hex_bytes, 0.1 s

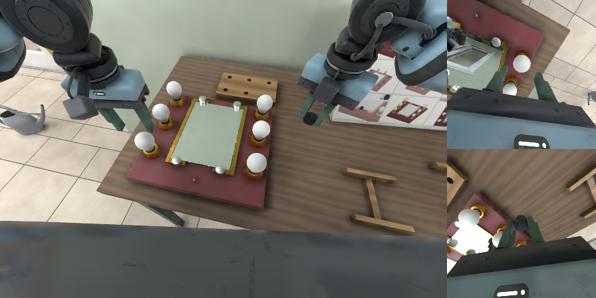R 206 296 270, 0 100 -1, 75 0 -66, 26. L -196 287 238, 0 100 0, -100 0 6, 57. Base. Camera 1228, 0 85 52, 100 0 0

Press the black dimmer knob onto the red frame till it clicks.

6C174A7C87FA800765FF08008008008008008007AE800800800
